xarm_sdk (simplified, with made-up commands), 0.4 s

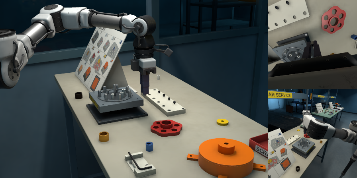R 704 8 113, 0 1 -100, -10 -99 -1, 10. Base. Camera 266 -966 490, 36 87 -33, 92 -39 -3
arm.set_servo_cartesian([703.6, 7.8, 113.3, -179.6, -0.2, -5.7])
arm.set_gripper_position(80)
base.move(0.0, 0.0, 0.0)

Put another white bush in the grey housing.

arm.set_servo_cartesian([635.6, 85.0, 135.4, -179.7, -0.2, -6.2])
arm.set_gripper_position(51)
base.move(-0.2, -0.1, 0.0)
